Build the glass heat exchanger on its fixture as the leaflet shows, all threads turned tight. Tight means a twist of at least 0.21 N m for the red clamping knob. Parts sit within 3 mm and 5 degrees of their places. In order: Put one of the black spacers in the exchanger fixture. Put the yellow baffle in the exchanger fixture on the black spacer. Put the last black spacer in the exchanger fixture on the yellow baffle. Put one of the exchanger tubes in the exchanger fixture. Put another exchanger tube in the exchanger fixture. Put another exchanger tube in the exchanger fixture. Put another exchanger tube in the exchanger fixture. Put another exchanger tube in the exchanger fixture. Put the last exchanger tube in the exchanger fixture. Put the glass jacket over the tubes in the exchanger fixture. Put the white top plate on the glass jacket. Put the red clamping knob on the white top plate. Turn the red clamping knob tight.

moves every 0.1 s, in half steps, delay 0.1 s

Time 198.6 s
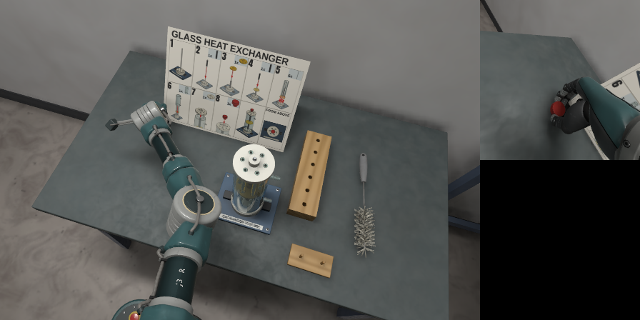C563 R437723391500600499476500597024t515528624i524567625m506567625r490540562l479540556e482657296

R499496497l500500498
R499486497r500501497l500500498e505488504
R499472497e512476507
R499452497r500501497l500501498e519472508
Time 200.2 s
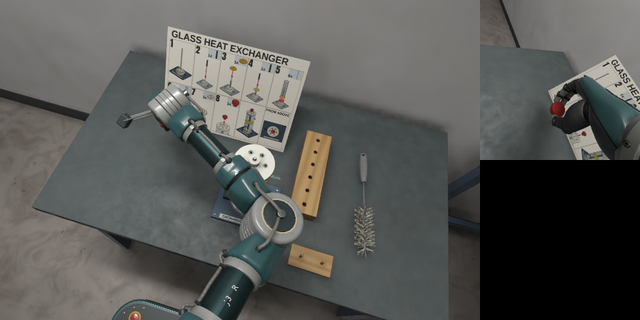C563 R455686372500600500460500591024t516527624i524566625m507567625r490542556l478542551e520642287

R500496496500498500500
hold
hold
hold
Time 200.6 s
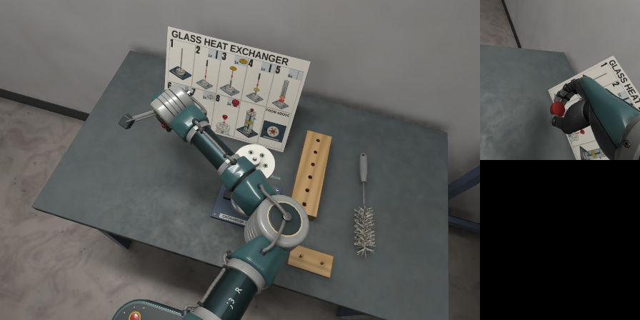C563 R455685371499600500459500591024t516527624i524566625m507567625r490542556l478542551e521642287

R498498499
R498496499
R498490499e497494501
R496480498e497484501
R496470498e497472501
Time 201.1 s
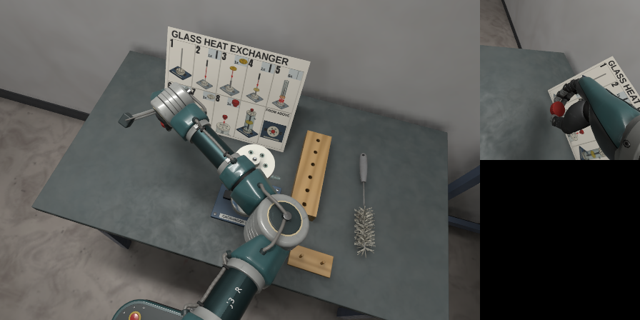C563 R456683371499600499459500591024t516527624i524566625m507567625r490542556l478542551e521640287

R497460497e497464501
R499452497e499456502
R499452497e499458502
R498456499e497462501
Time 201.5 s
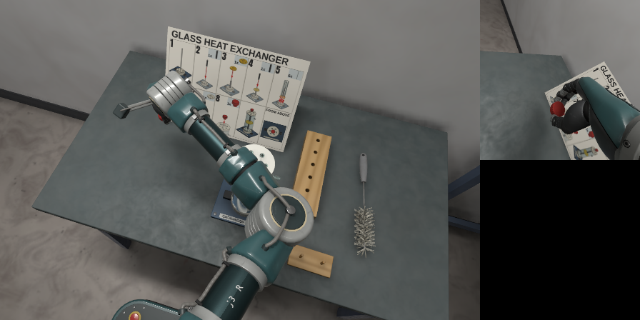C563 R456673371499600499459500591024t516527624i524566625m507567625r490542556l478542551e521631287

R498456499e497460501
R496456498e497458501
R496454498e499456502
R496460498e499462502
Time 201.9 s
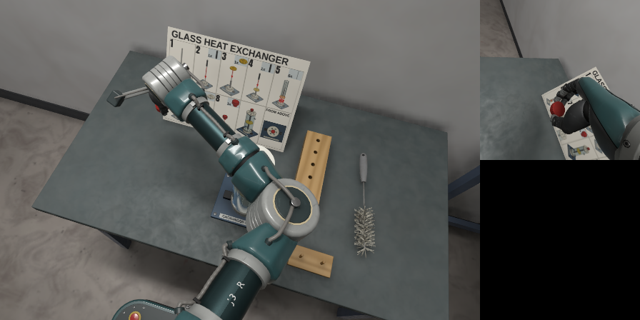C563 R456664371499600499459500591024t516527624i524566625m507567625r490542556l478542551e521622287

R498466499e497468501
R499464497e498464499
R496458498e498458499
R496456498e497456501
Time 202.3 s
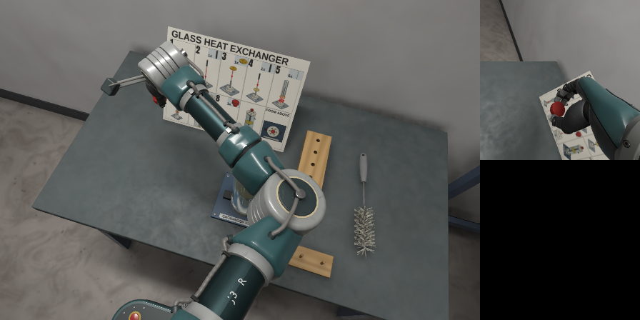C563 R456655371499600500459500591024t516527624i524566625m507567625r490542556l478542551e521613287

R496452498e499456502
R497462497e499464502
R499468497e498470499
R498462499e497464501
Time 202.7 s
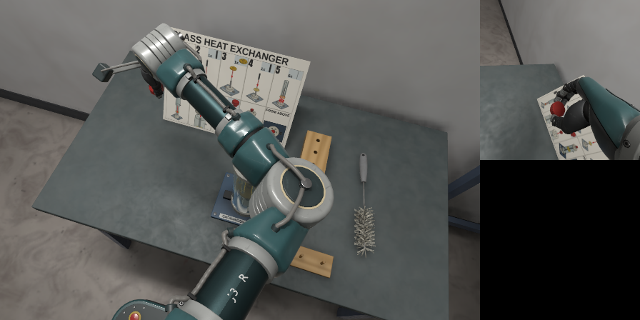C563 R456647371499600499459500591024t516527624i524566625m507567625r490542556l478542551e521605287

R496460498e497460501
R496458498e497458501
R497456497e497456501
R497454497e499456502
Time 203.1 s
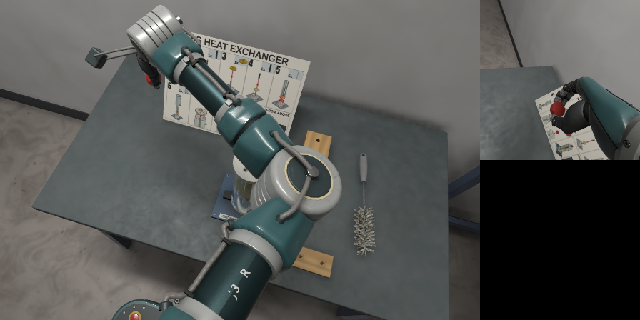C563 R456638371499600499459500591024t516527624i524566625m507567625r490542556l478542551e521595287

R499460497e497462501
R498464499e497464501
R496470498e497466501
R496480498t503519494m499491496r500501499e497476501
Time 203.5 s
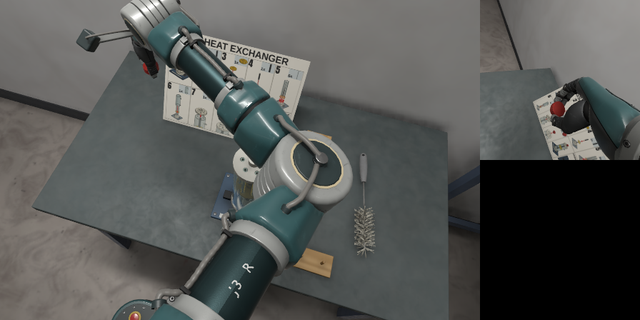C563 R456630371499600500459500591024t516527624i524566625m507567625r490542556l478542551e521587287

hold
hold
hold
hold
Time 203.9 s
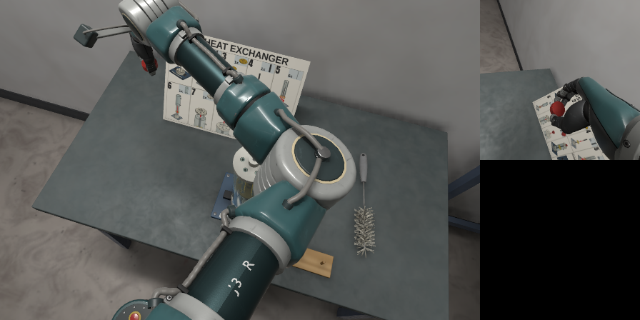C563 R456629371499600499459500591024t517527624i524566625m506567625r490543556l478542551e521586287

R506498490500496500500
R521502480500492500500t500518494i498490497
R540508466500486500500
R554512457500482500500
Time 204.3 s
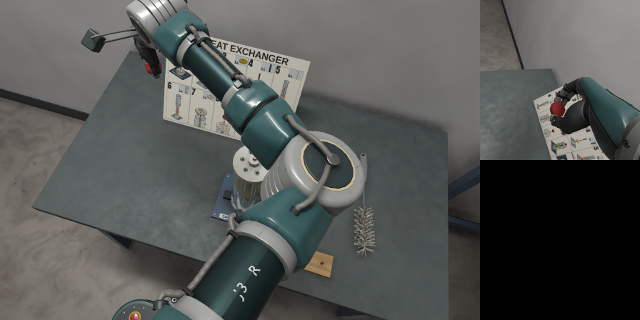C563 R460630368500600499453500588024t516527624i523566625m506566624r490543556l478542551e526587283

R569514448500476500500
R576518440500472500500
R578520437500472500500
R578520437498472499500e549500432
